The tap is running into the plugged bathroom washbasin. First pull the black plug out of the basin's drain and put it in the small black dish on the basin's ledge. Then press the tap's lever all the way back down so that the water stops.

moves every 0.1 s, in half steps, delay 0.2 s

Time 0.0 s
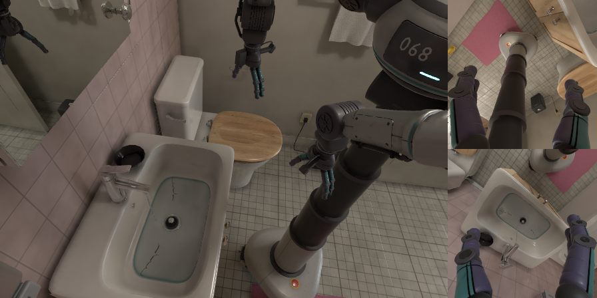C549 R522597383500600500560500420083t500450596i508549597m492549597e528499373 L555614324500600500440500580083t500550596i508451597m492451597e575539283

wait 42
R500500500500528500500t500502500i500498500m500498500
R500500500500558500500t500506500i500494500m500494500
R500500500500582500500t500509500i500491500m500491500
R502498500500600500500t500511500i500490500m500490500
R502498500500608500500t500510500i500489500m500489500
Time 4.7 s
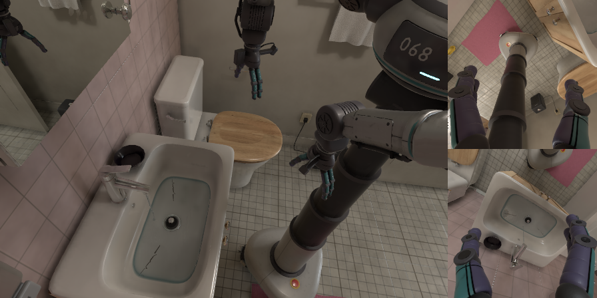C549 R522597383500600500548500412083t500451596i508548597m492548597e528499376 L555614324500600500440500580083t500550596i508451597m492451597e575539283

R502500500500610500500t500508500i500489500m500489500
R500500500500610500500t500506500i500489500m500489500
R500500500500608500500t500505500i500491500m500491500
R500500500500608500500t500505500i500496500m500496500
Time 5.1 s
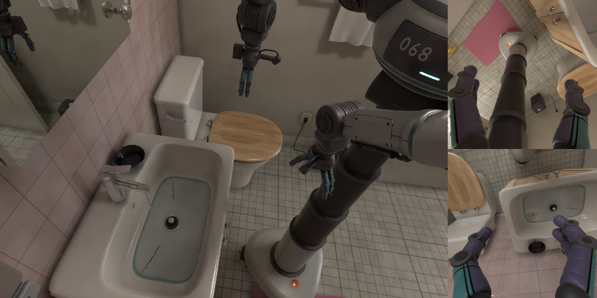C549 R522597383500600500466500406059t500464596i508534597m492534597e527498380 L555614324500600500440500580083t500550596i508451597m492451597e575539283

R500498502500610500500t500507500i500497500m500497500
R500498500500610500500t500501500i500496499m500496499
R502500500500608500500t500511498i500487497m500487497
R502500500500608500500t500498500i500499500m500499500
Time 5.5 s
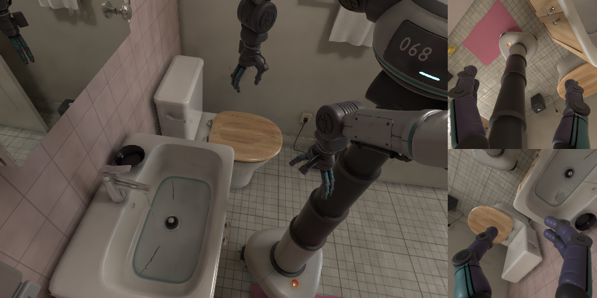C549 R522597383500600500408500460045t500470597i508527597m492527597e527498382 L555614324500600500440500580083t500550596i508451597m492451597e575539283

R500500500500608500500t500501499
R500500500500598500500t500499500i500505501m500505501
R498498498500584502500t500501500i500503500m500503500
R481490483495560510500
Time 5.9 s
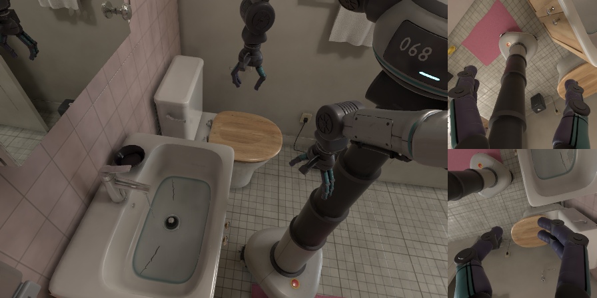C549 R522597383500600500405500530034t500474596i508520596m492520596e527498383 L555614324500600500440500580083t500550596i508451597m492451597e575539283

R464484469491536521500
R455482461490524525500
R453480459490522527500
R453480459490522527500
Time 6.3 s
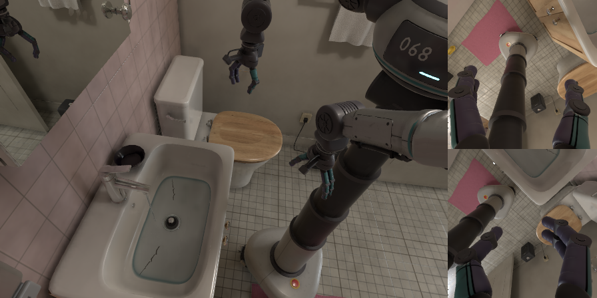C549 R518595379492600497437497577039t500474596i508525597m492525597e528497383 L555614324500600500440500580083t500550596i508451597m492451597e575539283

R453480459490522527500
R453482459490522527500
R453482461490524527500
R453480461490524527500
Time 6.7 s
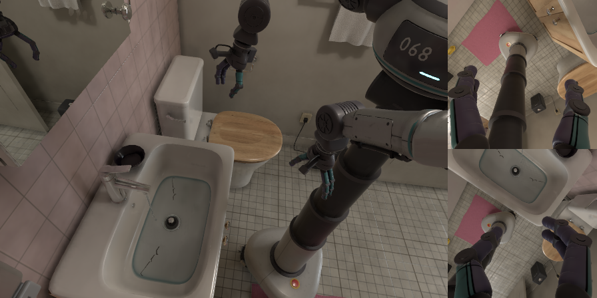C549 R509591372475596493450493586039t500474596i508525597m492525597e530495381 L555614324500600500440500580083t500550596i508451597m492451597e575539283

R455480459490522527500
R455482459490522527500e507506455
R453482459490524527500e509510451
R453482457490524527500e507512455
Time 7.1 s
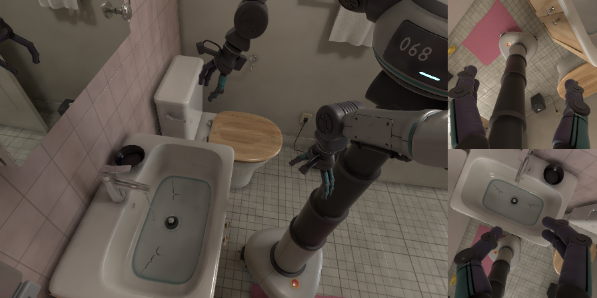C549 R497587362452588492469492595039t500474596i508525597m492525597e531496375 L555614324500600500440500580083t500550596i508451597m492451597e575539283

R453482459490524525500
R453482459490522525500
R455482461492522527500
R464484469494518523500
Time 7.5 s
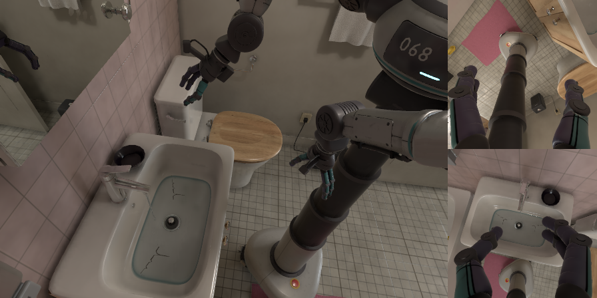C549 R486583353435576496488495599039t500474596i508525597m492525597e532498365 L555614324500600500440500580083t500550596i508451597m492451597e575539283

R474488476493512515500
R487494487497506508500
hold
hold
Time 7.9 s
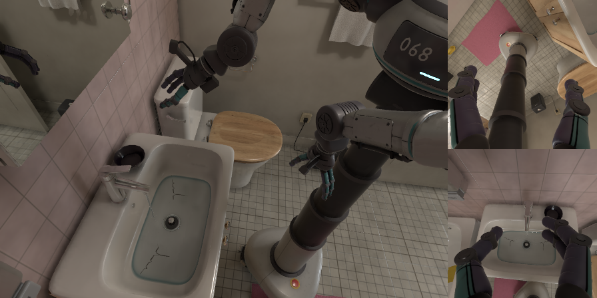C549 R478579346424565502502500600039t500474596i508525597m492525597e534502357 L555614324500600500440500580083t500550596i508451597m492451597e575539283

hold
hold
hold
hold
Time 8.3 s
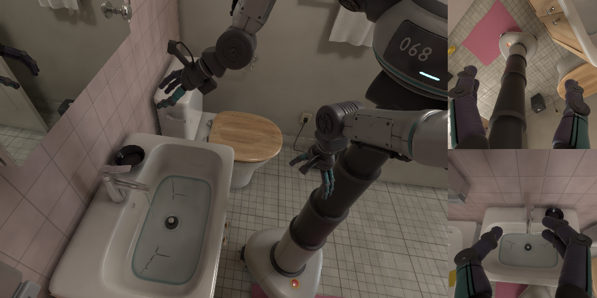C549 R478579345423564502503500600039t500474596i508525597m492525597e534503356 L555614324500600500440500580083t500550596i508451597m492451597e575539283

hold
hold
hold
hold
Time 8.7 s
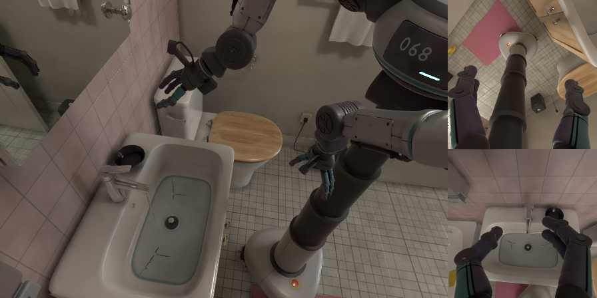C549 R478579345423564502503500600039t500474596i508525597m492525597e534503356 L555614324500600500440500580083t500550596i508451597m492451597e575539283

hold
hold
hold
hold
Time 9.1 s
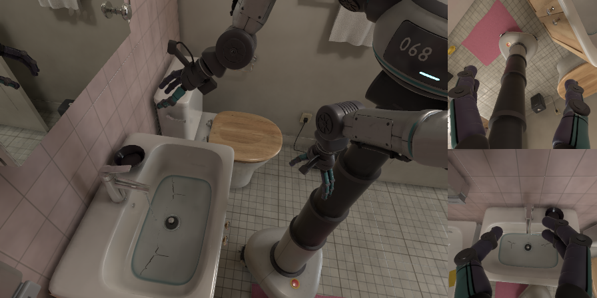C549 R478579345423564502503500600039t500474596i508525597m492525597e534503356 L555614324500600500440500580083t500550596i508451597m492451597e575539283

hold
hold
hold
hold
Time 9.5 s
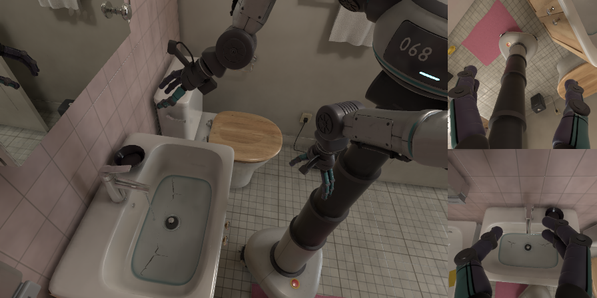C549 R478579345423564502503500600039t500474596i508525597m492525597e534503356 L555614324500600500440500580083t500550596i508451597m492451597e575539283

hold
hold
hold
hold
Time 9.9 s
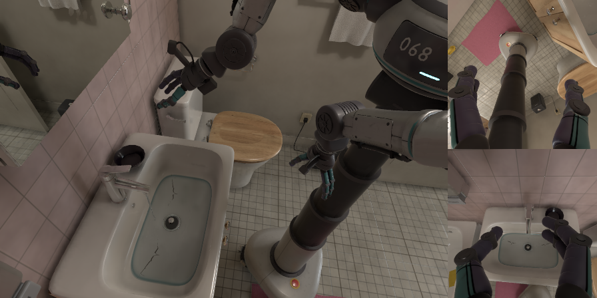C549 R478579345423564502503500600039t500474596i508525597m492525597e534503356 L555614324500600500440500580083t500550596i508451597m492451597e575539283

hold
hold
hold
hold
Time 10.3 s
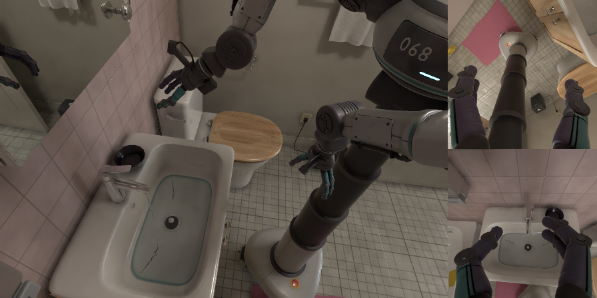C549 R478579345423564502503500600039t500474596i508525597m492525597e534503356 L555614324500600500440500580083t500550596i508451597m492451597e575539283

hold
hold
R500500500
R500506500 L502504500
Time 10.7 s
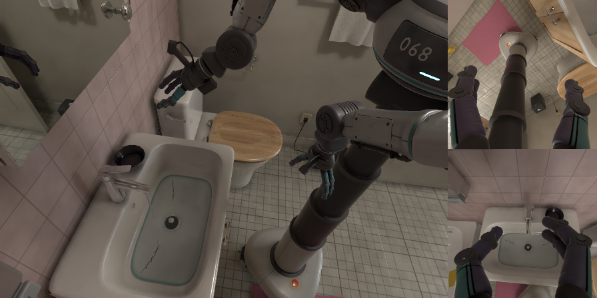C549 R478579345423564502503500600039t500474596i508525597m492525597e534503356 L555614324500600500440500580083t500550596i508451597m492451597e575539283

R500512500e502514498 L502512500e500512500
R500518500e504520498 L500520500e500522500
R500524502e504526500 L500524500e500528500
R502530502e500532500 L500530500e500532500
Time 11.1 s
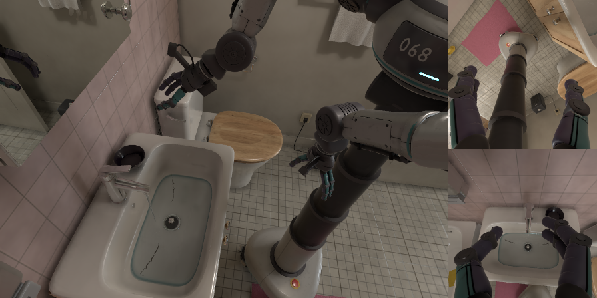C549 R477581345423564502503500600039t500474596i508525597m492525597e534504356 L556615324500600500440500580083t500550596i508451597m492451597e575540284

R502538500e500538500 L500538502e500538500
R500542500e498542500 L500544502e500542502
R500548500e496546500 L500548500e500546502
R500550500e494548500 L500550500e500548502
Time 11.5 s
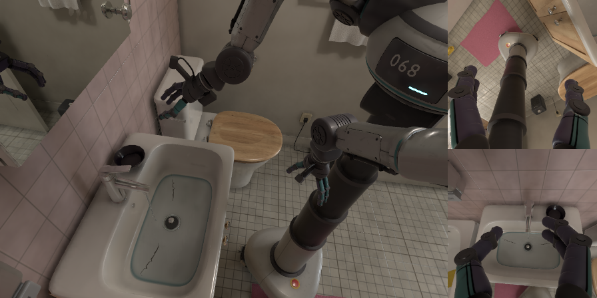C549 R478586346423564502503500600039t500474596i508525597m492525597e534511356 L555621324500600500440500580083t500550596i508451597m492451597e575547284

R500544500e498544500 L502544500e500544500
R500542500e500542500 L502542500e500542500
R502540500e500542500 L500540500e500540500
R502540500e500540500 L500540500e500540500
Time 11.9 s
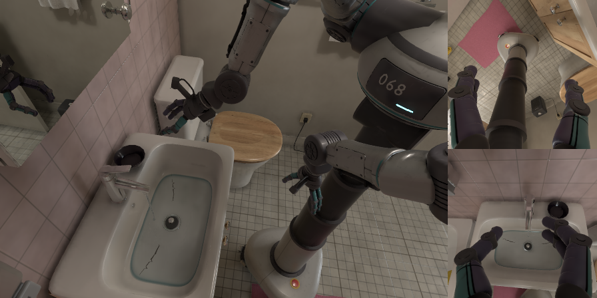C549 R477597345423564502503500600039t500474596i508525597m492525597e533521356 L555632324500600500440500580083t500550596i508451597m492451597e575557284

R500540502e500540500 L500540500e500540500
R500540502e500540500 L500540500e500540500
R500540500e500540500 L500540500e500542500
R500540500e500540500 L500538500e500540500
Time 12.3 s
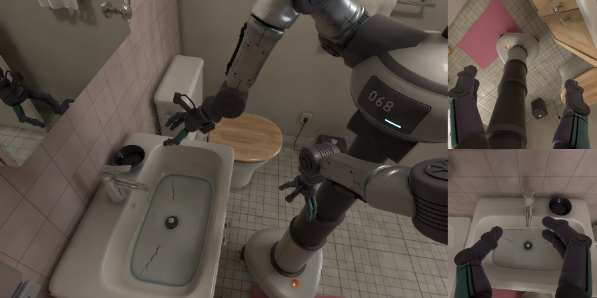C549 R478606345423564502503500600039t500474596i508525597m492525597e533530356 L555641324500600500440500580083t500550596i508451597m492451597e575566284

R502538500e502540500 L502538500e500538500
R502540500e500540500 L502540500e500542500
R500540500e498540500 L500542500e500542500
R500536500e500538500 L500536500e500538500
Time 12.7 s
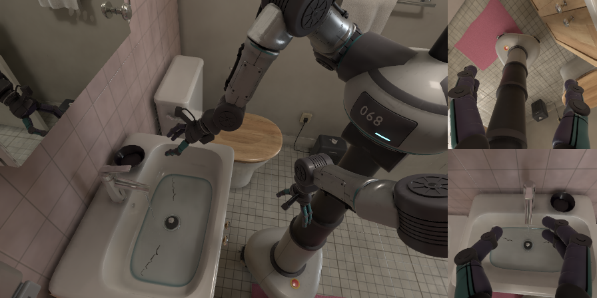C549 R478616345423564502503500600039t500474596i508525597m492525597e533539356 L555650324500600500440500580083t500550596i508451597m492451597e575575284

R500536500e502538500 L500536502e500536500
R502538500e502540500 L500538500e500538500
R500542500e500542500 L500542500e500542500
R500542500e500542500 L502542500e500542500
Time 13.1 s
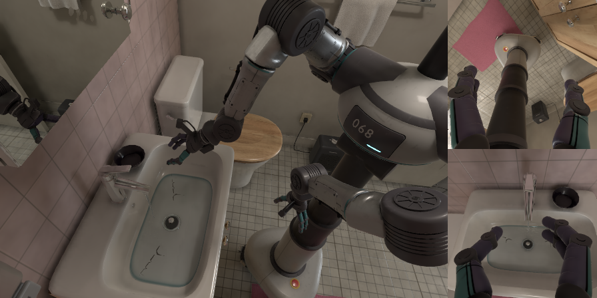C549 R477624345423564502503500600039t500474596i508525597m492525597e533547356 L555659324500600500440500580083t500550596i508451597m492451597e575583284

R500540502e500540500 L500540500e500542500
R502538502e500540500 L500538500e500540500
R502538500e500540500 L500538500e500540500
R500540500e500540500 L502540500e500540500
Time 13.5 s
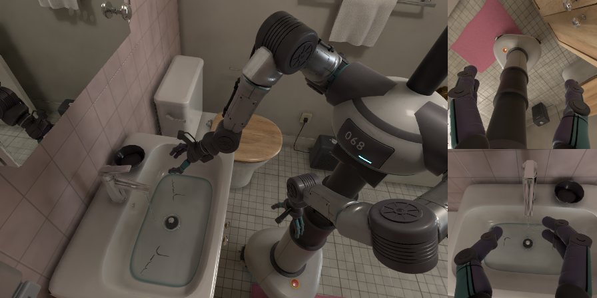C549 R477633345423564502503500600039t500474596i508525597m492525597e533556356 L555668324500600500440500580083t500550596i508451597m492451597e575592284

R500538500e500540500 L500538500e500540500
R500540500e500542500 L500540500e500542500
R500544500e498544500 L500544500e500544500
R500542500e500542500 L502542500e500542500
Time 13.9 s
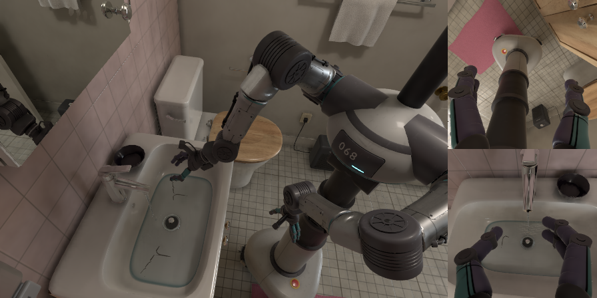C549 R478642345423564502503500600039t500474596i508525597m492525597e533565356 L555676324500600500440500580083t500550596i508451597m492451597e575601284

R500540500e500540500 L500540502e500540500
R502538500e502538500 L500538502e500538500
R502538500e502540500 L500538500e500540500
R500542500e500542500 L502542500e500542500
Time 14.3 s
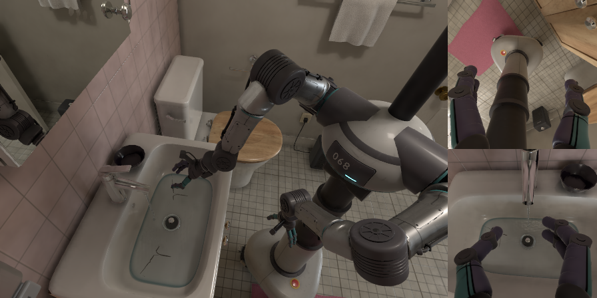C549 R477651345423564502503500600039t500474596i508525597m492525597e533574356 L555686324500600500440500580083t500550596i508451597m492451597e575610284

R500542500e500542500 L500542500e500542500
R500540502e500542500 L500542500e500542500
R500540502e500540500 L500540500e500540500
R500538500e500540500 L502538500e500540500
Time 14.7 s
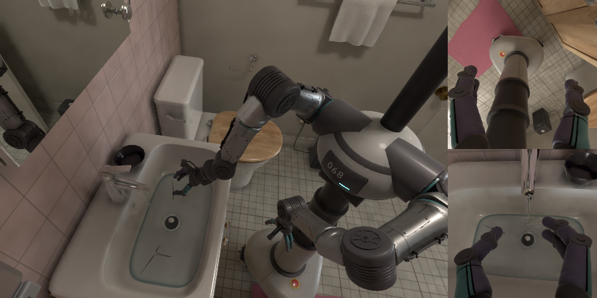C549 R477660345423564502503500600039t500474596i508525597m492525597e533583356 L556694324500600500440500580083t500550596i508451597m492451597e575619284

R502540500e500540500 L500540500e500542500
R502540500e500540500 L500540500e500540500
R500540500e500540500 L500540500e500540500
R500536500e502538502 L500536500e500538500
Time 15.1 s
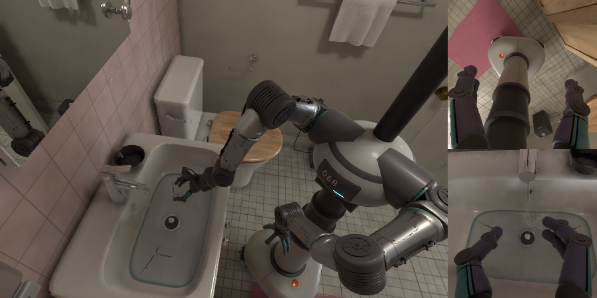C549 R478668346423564502503500600039t500474596i508525597m492525597e533591356 L555703324500600500440500580083t500550596i508451597m492451597e575628284

R500532500e506534502 L500532500e500534498
R500524500e506528500 L502524500e502528498
R500518500e504520500 L502518500e500520498
R502512500 L500512502e500514500
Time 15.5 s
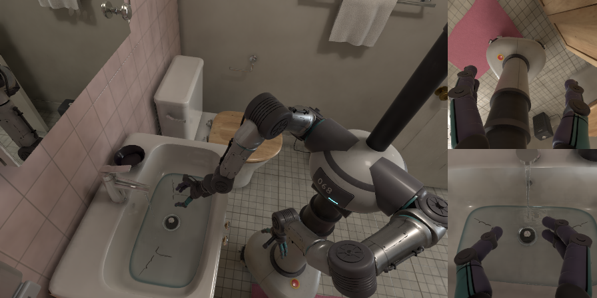C549 R478677345423564502503500600039t500474596i508525597m492525597e534600356 L555711324500600500440500580083t500550596i508451597m492451597e575636284

hold
L500502500
hold
hold
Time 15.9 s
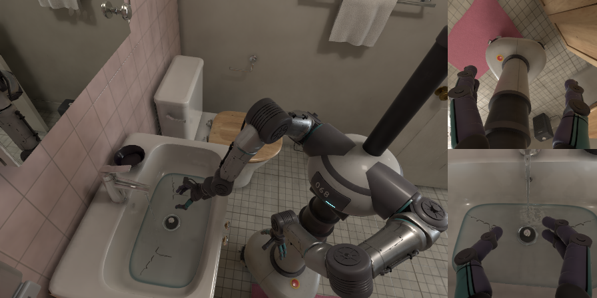C549 R478679345423564502502500600039t500474596i508525597m492525597e535603356 L555714324500600500440500580083t500550596i508451597m492451597e575639283

hold
hold
hold
hold
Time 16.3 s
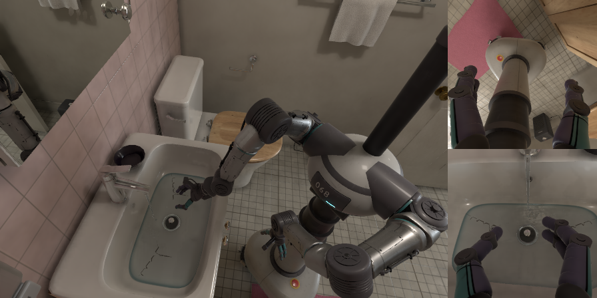C549 R478679345423564502502500600039t500474596i508525597m492525597e534603356 L555714324500600500440500580083t500550596i508451597m492451597e575639283

hold
hold
hold
hold
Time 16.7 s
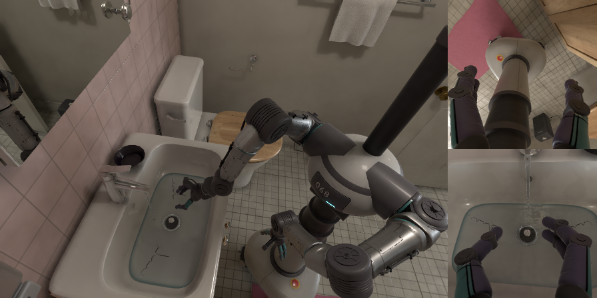C549 R478679345423564502503500600039t500474596i508525597m492525597e534603356 L555714324500600500440500580083t500550596i508451597m492451597e575639283

hold
hold
hold
hold
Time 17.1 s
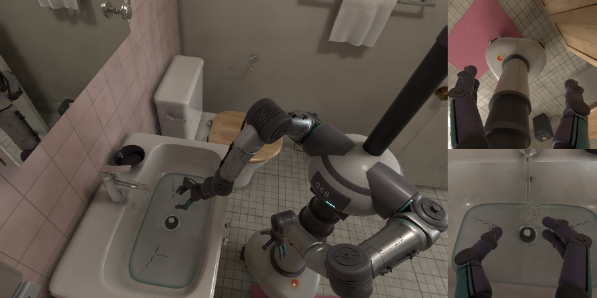C549 R478679345423564502503500600039t500474596i508525597m492525597e534603356 L555714324500600500440500580083t500550596i508451597m492451597e575639283

hold
hold
hold
hold
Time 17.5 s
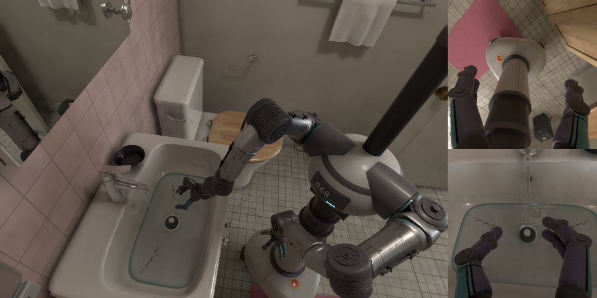C549 R478679345423564502503500600039t500474596i508525597m492525597e534603356 L555714324500600500440500580083t500550596i508451597m492451597e575639283

hold
hold
hold
hold
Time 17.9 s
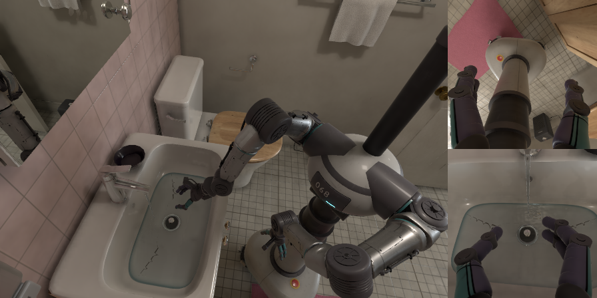C549 R478679345423564502503500600039t500474596i508525597m492525597e534603356 L555714324500600500440500580083t500550596i508451597m492451597e575639283

hold
hold
hold
hold
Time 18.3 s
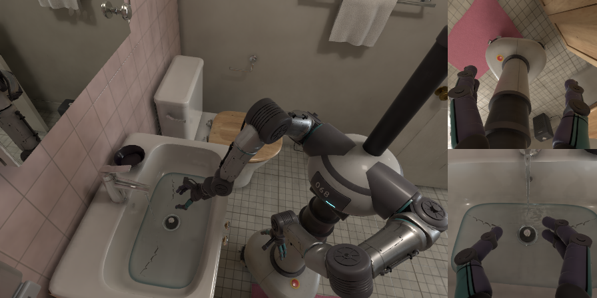C549 R478679345423564502503500600039t500474596i508525597m492525597e534603356 L555714324500600500440500580083t500550596i508451597m492451597e575639283

hold
hold
hold
hold
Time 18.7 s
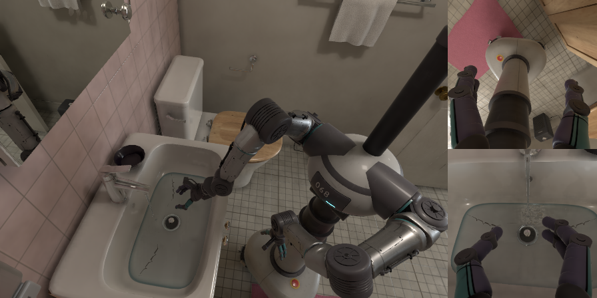C549 R478679345423564502503500600039t500474596i508525597m492525597e534603356 L555714324500600500440500580083t500550596i508451597m492451597e575639283

hold
hold
hold
hold
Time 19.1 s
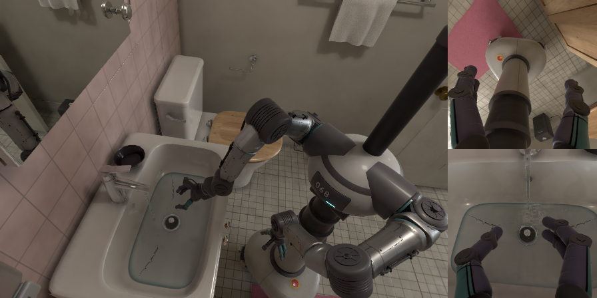C549 R478679345423564502503500600039t500474596i508525597m492525597e534603356 L555714324500600500440500580083t500550596i508451597m492451597e575639283

hold
hold
hold
hold
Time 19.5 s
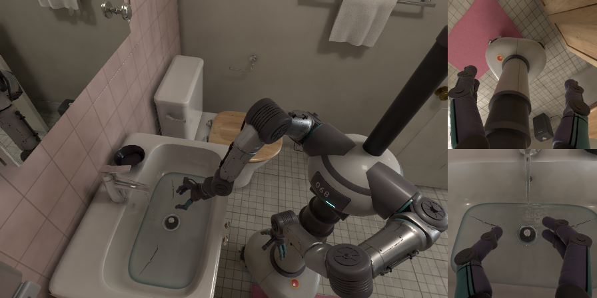C549 R478679345423564502503500600039t500474596i508525597m492525597e534603356 L555714324500600500440500580083t500550596i508451597m492451597e575639283

hold
hold
hold
hold
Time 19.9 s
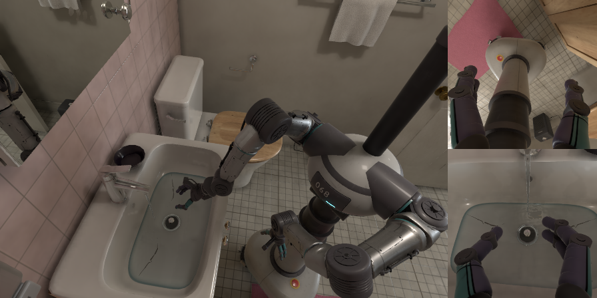C549 R478679345423564502503500600039t500474596i508525597m492525597e534603356 L555714324500600500440500580083t500550596i508451597m492451597e575639283

hold
hold
hold
R496520502500500494500t500502500i500498500m500498500
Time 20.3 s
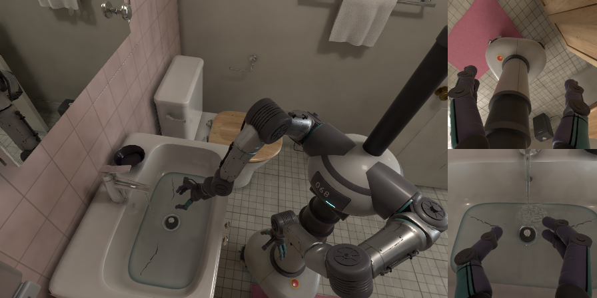C549 R478679345423564502503500600039t500474596i508525597m492525597e534603356 L555714324500600500440500580083t500550596i508451597m492451597e575639283

R490544503499500490500t500506499i500496500m500496500
R484564503499500486500t500501500i500499500m500499500
R484580503499500482500t500506499i500496499m500496499
R482586503499500480500t500499500i500501500m500501500
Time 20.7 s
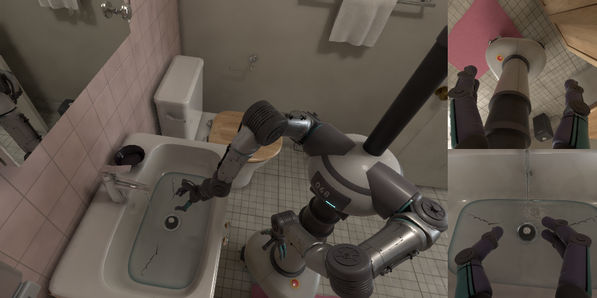C549 R477684346426567502503500600036t500476596i508524597m492524597e532606356 L556714324500600500440500580083t500550596i508451597m492451597e575639283

R480588503501500480500i500501500m500501500
R478588504501500482500
R478584502499498486500
R480568501
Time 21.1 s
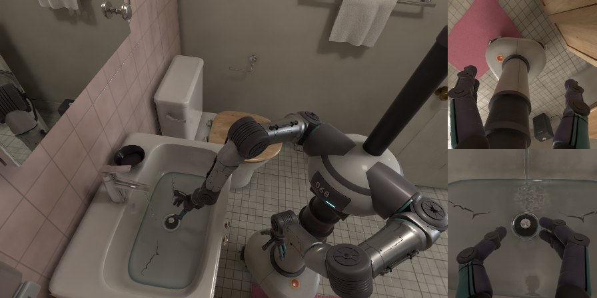C549 R473702346436577502503500600033t500478596i508522596m492522596e524620355 L555714324500600500440500580083t500550596i508451597m492451597e575639283

R482552501500500498500
R486536501
R490522499
R494510500
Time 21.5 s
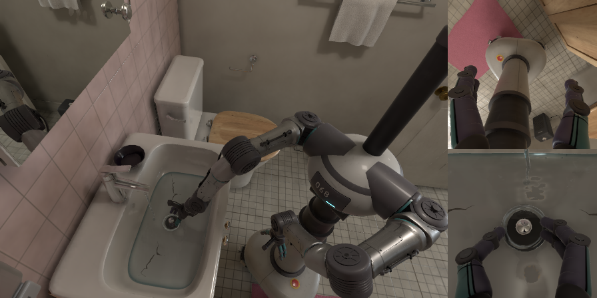C549 R468718347441581501502500600035t500477596i508523596m492523596e522636354 L555714324500600500440500580083t500550596i508451597m492451597e575639283

hold
hold
hold
hold
